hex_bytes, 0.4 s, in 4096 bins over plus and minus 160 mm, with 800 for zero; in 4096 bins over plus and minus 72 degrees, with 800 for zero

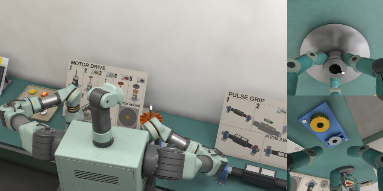R -72 1372 1312, -45 86 23, -89 -41 -22, 43, tips 0 -30 146, 26 15 146, -26 15 146. L -332 1421 1505, 0 100 0, 94 0 -35, 28, tips 0 22 145, 19 -11 146, -20 -11 146. Base. Camera 2258, 0 62 78, 100 1 0

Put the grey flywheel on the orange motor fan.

7FD801804800800800B1580080080080080080080080080083993A53980580182DE738007E87ED7E08157E382C8107E3800800800
